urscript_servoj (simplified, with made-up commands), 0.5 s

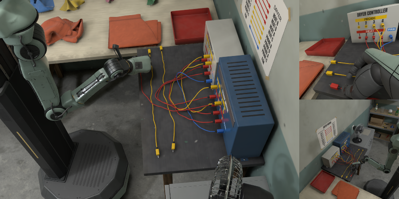R joints -27 -10 132 25 -74 34, 403 322 46, -18 68 -72, 97 22 -3, 8, tips 19 37 149, 21 76 150, 8 52 90, -13 48 80. Torso joints 592. Base. Camera 713 -761 1222, -16 58 -80, 98 17 -7
servoj([-0.4712, -0.1709, 2.3091, 0.4279, -1.2910, 0.5947])
rq_move(237)
set_thumb([0.019, 0.037, 0.149])
set_index([0.021, 0.076, 0.150])
set_middle([0.008, 0.052, 0.090])
set_ring([-0.013, 0.048, 0.080])
set_torso([0.592])
set_base([0.000, 0.000, 0.0000])

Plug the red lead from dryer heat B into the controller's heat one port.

servoj([-0.4885, -0.2313, 2.3010, 0.4252, -1.1783, 0.6429])
set_index([0.020, 0.076, 0.150])
